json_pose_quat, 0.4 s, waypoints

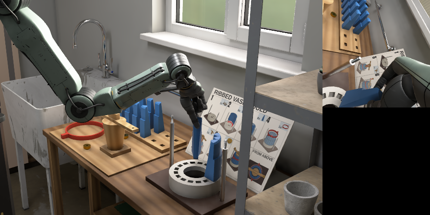R 496 -432 235, 11 -32 -94, 88 47 -6, 9, tips 20 36 148, 21 75 150, 8 54 76, -13 51 68. Camera -701 -1155 814, 75 56 -35, 59 -80 0
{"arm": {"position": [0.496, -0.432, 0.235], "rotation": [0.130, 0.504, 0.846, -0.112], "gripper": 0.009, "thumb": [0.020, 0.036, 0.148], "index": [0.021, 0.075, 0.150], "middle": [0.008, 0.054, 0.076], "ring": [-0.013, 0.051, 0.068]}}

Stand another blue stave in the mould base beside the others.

{"arm": {"position": [0.504, -0.463, 0.230], "rotation": [0.105, 0.688, 0.704, -0.141], "gripper": 0.000, "thumb": [0.022, 0.055, 0.142], "index": [0.024, 0.057, 0.144], "middle": [0.008, 0.053, 0.076], "ring": [-0.014, 0.051, 0.068]}}
